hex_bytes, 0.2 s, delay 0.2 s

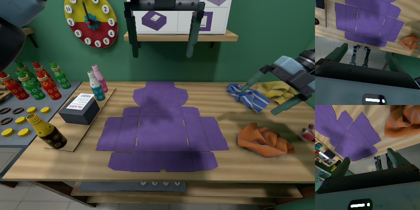R 331 254 297, -46 89 -2, 80 41 -45, 110. L 12 97 281, 0 100 0, 100 0 0, 110. Base. Head 0 43. Camera 1250, 0 68 73, 100 0 0

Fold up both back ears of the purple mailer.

87B74F8756EA8366DE000800800800800800800000800800800800800
